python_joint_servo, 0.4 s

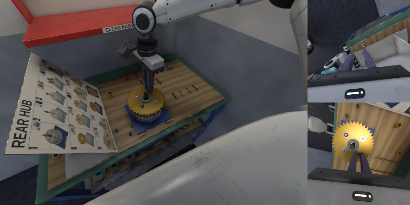R joints 120 30 -124 96 116 -71 134, 475 -154 147, 0 1 -100, 98 17 0, 13. L joints 111 73 -91 112 108 -102 -63, 376 332 224, -3 -10 -99, 97 -25 0, 36. Torso joints 338. Base. Head -24 52. Camera 139 -30 500, 57 -25 -79, -40 -92 0
right.servo_j([2.103, 0.515, -2.165, 1.682, 2.023, -1.239, 2.346])
right.gripper.move(0.013)
left.servo_j([1.929, 1.278, -1.589, 1.962, 1.891, -1.784, -1.091])
left.gripper.move(0.036)
torso.move(0.338)
base.move(0.000, 0.000, 0.000)
head.move(-0.415, 0.904)

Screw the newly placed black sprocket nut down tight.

right.servo_j([2.145, 0.481, -2.228, 1.675, 2.074, -1.204, 2.821])
right.gripper.move(0.026)
left.servo_j([1.930, 1.277, -1.589, 1.961, 1.892, -1.785, -1.091])
head.move(-0.413, 0.904)
